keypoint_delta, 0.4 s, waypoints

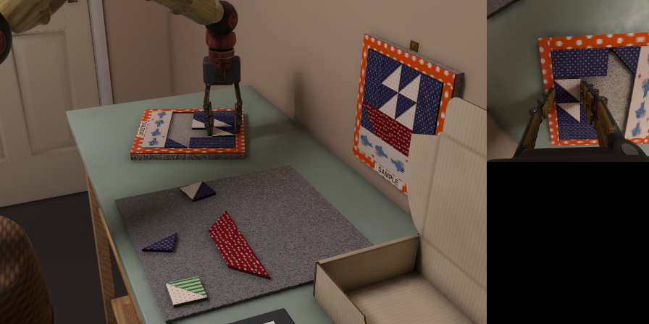R -50 610 1381, 1 100 0, -100 1 -2, 56. Base. Camera 653, 0 46 89, 100 0 0

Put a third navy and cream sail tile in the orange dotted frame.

R502503500514499500484500499 B500500500
